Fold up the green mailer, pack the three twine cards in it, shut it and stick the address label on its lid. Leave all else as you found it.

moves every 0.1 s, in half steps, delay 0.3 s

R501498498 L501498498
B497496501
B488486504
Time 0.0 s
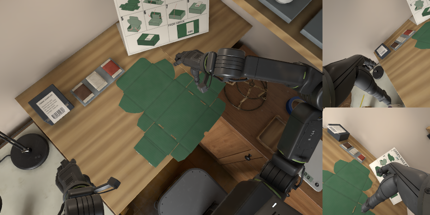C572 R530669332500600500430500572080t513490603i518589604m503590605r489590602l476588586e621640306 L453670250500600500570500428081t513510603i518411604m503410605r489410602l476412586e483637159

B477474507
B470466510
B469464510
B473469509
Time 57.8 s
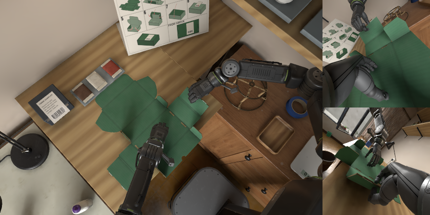C572 R546722325474595484420469449004t514523589i516542589m506537561r492534554l482533549e643672325 L513734289498600502463501407067t512502604i518422605m503423605r489421602l477420590e486662200

R444468445519492471500t501511495i501492495m500500497r500500498l500500498
R443478441518492476500t501512495i502490494r500500498
R443486444517494480500i502490493m500500497r500500498l500500498
R460492461512496486500r500500498
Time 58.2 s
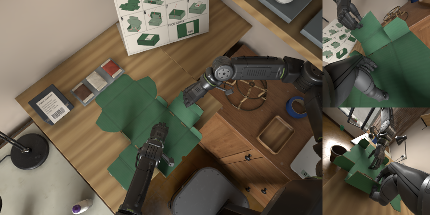C572 R540713319494600496419493442000t514526590i517539590m506537558r492534552l482534547e632662328 L513734289498600502463501407067t512502604i518422605m503423605r489421602l477420590e486662200

R478496479m500500498r500501498l500501498
hold
hold
hold
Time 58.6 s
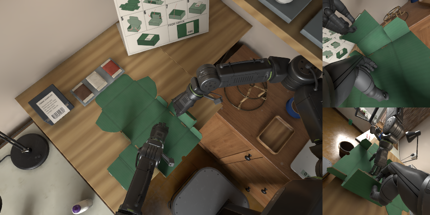C572 R532710310507600506422510439000t514527591i517539591m506537554r492534549l482533544e618657327 L513734289498600502463501407067t512502604i518422605m503423605r489421602l477420590e486662200

Rt501506498i501494496
R497504500t500500501i500499500
Rt500499500i500501500
Rt500498499i500502500
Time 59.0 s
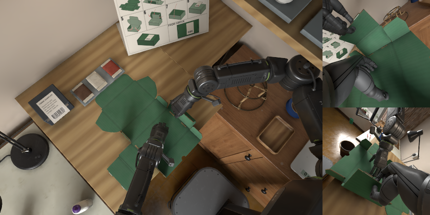C572 R531710309508599507422511439000t514527591i517539591m506537554r492534548l482534543e617656327 L513734289498600502463501407067t512502604i518422605m503423605r489421602l477420590e486662200

Rt500498499i500502500
Rt500497500i500502501
R500500500t499492500i498512500m500499503r500500502l500500502
Rt499487499i498518500m500500505r500501504l500499503
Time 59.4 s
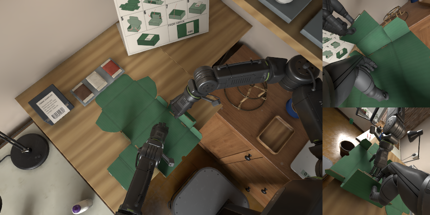C572 R531710309508599507422510439002t514524590i517541591m506537554r492534548l482535543e617657327 L513734289498600502463501407067t512502604i518422605m503423605r489421602l477420590e486662200

Rt498487500i497517500m500499506r500499505l501498503
Rt499489499m500500505r500499503l500499504
Ri499504500m500500504r500500502
Rt501497498r500500502
